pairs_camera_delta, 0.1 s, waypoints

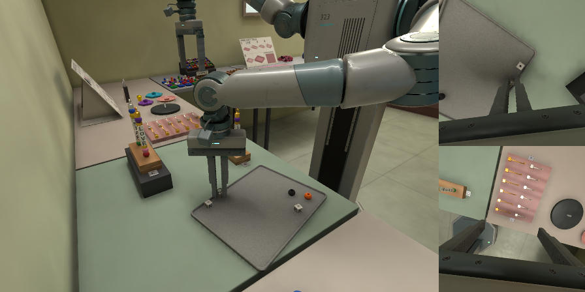R -112 -328 923, 4 88 47, -62 -35 70, 128. L 1 116 578, 4 88 48, -100 0 9, 14. Base. Camera 400, -4 -88 -47

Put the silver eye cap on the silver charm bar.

R: position x=+0 y=+0 z=+0 rotation rx=+0.0 ry=+0.0 rz=+0.1 | L: position x=-1 y=-21 z=-10 rotation rx=-0.2 ry=+0.0 rz=-0.2 grip=-4 | base forward=+0 left=+0 turn_left=+0.0
